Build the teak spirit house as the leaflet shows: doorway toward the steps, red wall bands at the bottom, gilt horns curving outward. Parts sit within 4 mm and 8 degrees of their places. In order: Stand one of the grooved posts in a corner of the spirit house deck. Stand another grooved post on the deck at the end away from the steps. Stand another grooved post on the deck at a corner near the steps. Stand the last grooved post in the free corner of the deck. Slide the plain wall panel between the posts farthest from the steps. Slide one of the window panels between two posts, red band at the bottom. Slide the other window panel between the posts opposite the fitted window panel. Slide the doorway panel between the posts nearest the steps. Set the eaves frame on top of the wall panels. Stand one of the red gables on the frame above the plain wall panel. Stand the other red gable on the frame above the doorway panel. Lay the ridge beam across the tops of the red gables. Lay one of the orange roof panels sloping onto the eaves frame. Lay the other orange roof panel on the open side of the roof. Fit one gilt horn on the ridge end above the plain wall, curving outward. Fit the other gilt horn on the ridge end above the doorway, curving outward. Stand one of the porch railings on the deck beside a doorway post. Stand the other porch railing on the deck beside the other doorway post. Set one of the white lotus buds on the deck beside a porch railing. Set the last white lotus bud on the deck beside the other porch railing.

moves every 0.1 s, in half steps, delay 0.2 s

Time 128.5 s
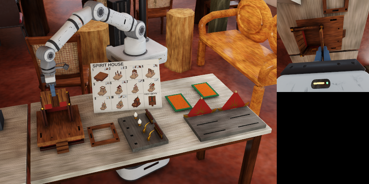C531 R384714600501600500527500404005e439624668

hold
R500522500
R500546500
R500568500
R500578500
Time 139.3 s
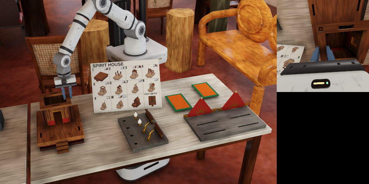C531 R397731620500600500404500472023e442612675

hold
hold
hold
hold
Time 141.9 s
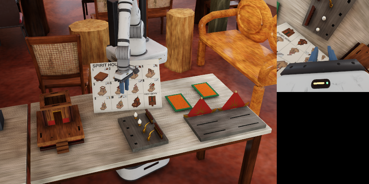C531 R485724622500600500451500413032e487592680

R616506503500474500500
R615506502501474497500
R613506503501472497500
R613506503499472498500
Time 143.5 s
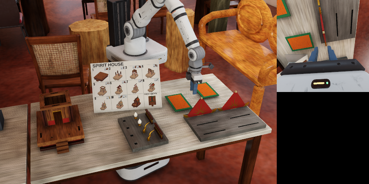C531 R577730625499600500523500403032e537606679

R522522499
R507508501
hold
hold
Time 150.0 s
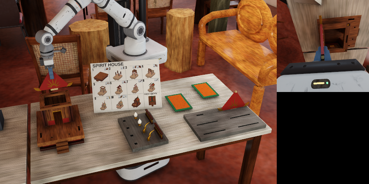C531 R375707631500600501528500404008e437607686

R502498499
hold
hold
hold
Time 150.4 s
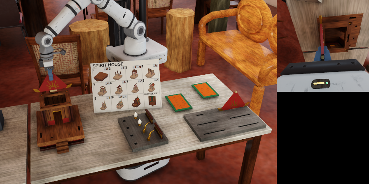C531 R375707631500600500528500404008e437606686

R500508500
R500516500
R501520502501500497500
R501518502
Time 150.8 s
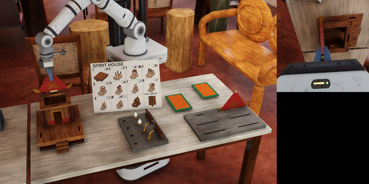C531 R375709631500600500528500404008e437607686

R500518500500500500500
R500518500
hold
hold
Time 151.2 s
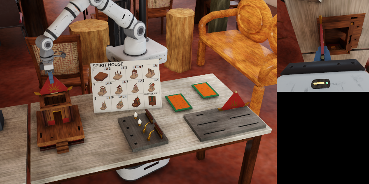C531 R375713631500600501528500404008e436609685

R500504500500500500514
hold
hold
hold
hold
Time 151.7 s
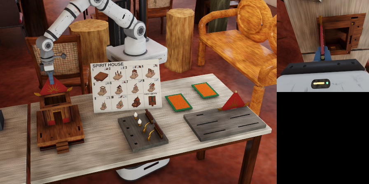C531 R375713631501600500528500404018e436609685

hold
hold
R500476500
R500454500
R500436500
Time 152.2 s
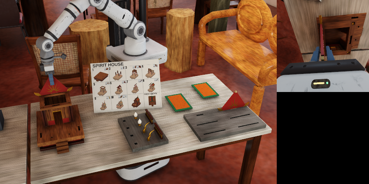C531 R375712631501600501528500404022e436608685

R500432500
R502426499
R509428500
R530448502
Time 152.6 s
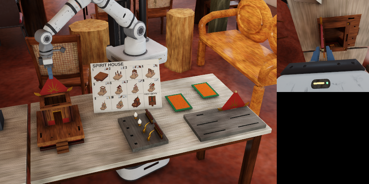C531 R375700631500600500528500404022e439604688

R557474501
R586496499
R604510498
R614516500
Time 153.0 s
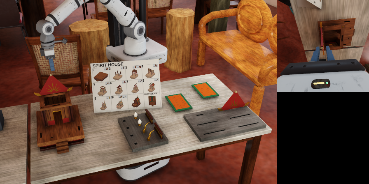C531 R384691631500600500528500404022e447597691

R615518502
R615516502
R614516500
R614516500
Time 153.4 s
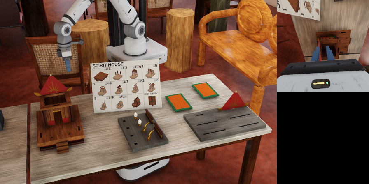C531 R410695631500600501528501404022e460589694

R614518500
R615518502
R615518502
R613516503
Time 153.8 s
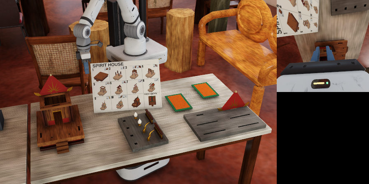C531 R431698630500600501528501404022e470585697

R613516503
R613516503
R615518502
R615518502
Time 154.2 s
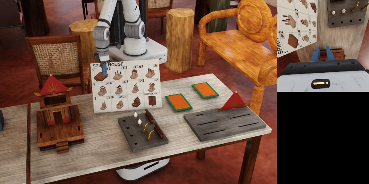C531 R455701631500600500528501404022e480583698

R614516504
R614516504
R613516503
R613518503
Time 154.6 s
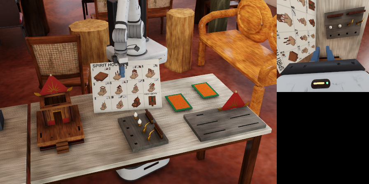C531 R479705632499600501528501404022e488582698

R614518504
R614518504
R616516503
R615516502
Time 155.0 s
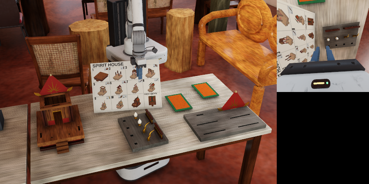C531 R503709632499600501528501404022e497583696

R614516504
R614518504
R614518504
R614518504
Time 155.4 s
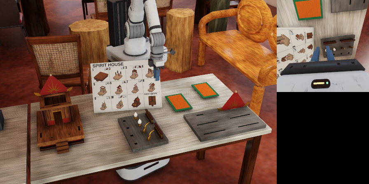C531 R529713634499600500528501404022e508586693

R614516504
R617516505
R617516505
R615518506
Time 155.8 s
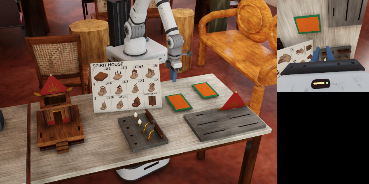C531 R550716635499600500528501404022e520590690

R613518507
R613518507
R615516506
R616516508
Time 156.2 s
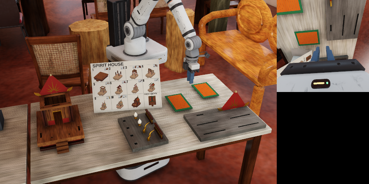C531 R577720636499600500528500404022e534598688

R614516509
R614518509
R614518509499500498510
R614518509
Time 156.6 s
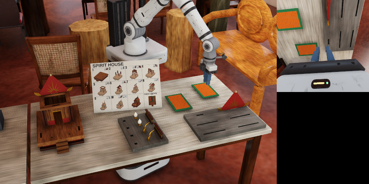C531 R598723638499600500528501404022e547607687

R612518510
R609520509
R604524507
R581532506
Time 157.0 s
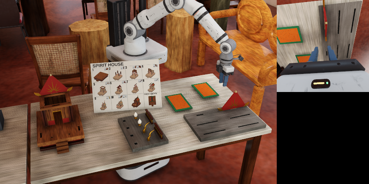C531 R622727640499600500528500404032e561621687

R550534505
R522522502
R506508499
hold
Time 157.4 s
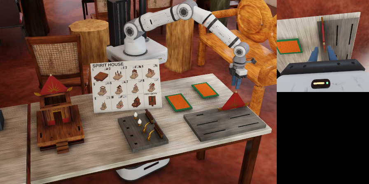C531 R637734641499600500528500404032e568633687

hold
hold
R499512498
R500528496
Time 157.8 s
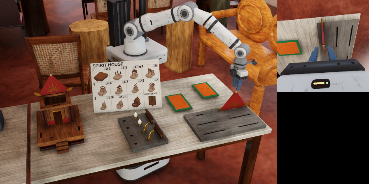C531 R637734640500600500528500404032e568633687

R500544496
R501550497
R500554500
R500552500
